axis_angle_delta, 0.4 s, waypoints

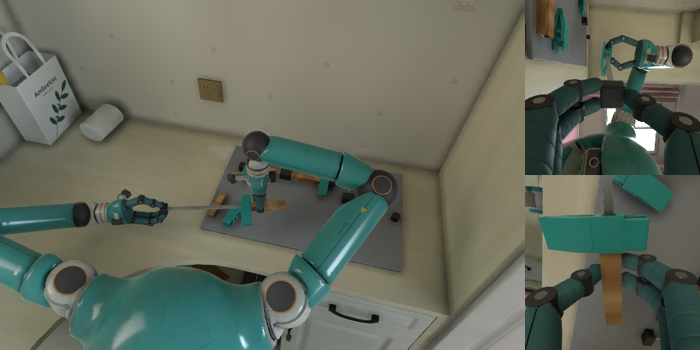R 426 -156 138, 2 -2 -100, 99 12 1, 14, tips 0 -17 145, 12 14 146, -12 14 146. L 396 130 132, 10 -99 6, 0 6 100, 20, tips 0 19 145, 12 -18 146, -12 -18 146. Base. Camera -222 -209 987, 67 5 -74, 6 -100 -1

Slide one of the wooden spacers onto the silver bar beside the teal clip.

right position: -0.7 6.1 0.1; rotation: 0.95 -0.28 0.17 0.1; gripper: 0.0; thumb: 0.0 2.4 -1.1; index: 0.0 -1.7 -0.7; middle: 0.0 -2.0 -0.9
left position: 0.0 0.0 0.1; rotation: -0.99 -0.13 -0.02 0.4; gripper: 0.5; thumb: 0.0 -2.4 -1.2; index: 0.0 1.9 -0.7; middle: 0.0 2.0 -0.8
base: 0.0 0.0 0.0
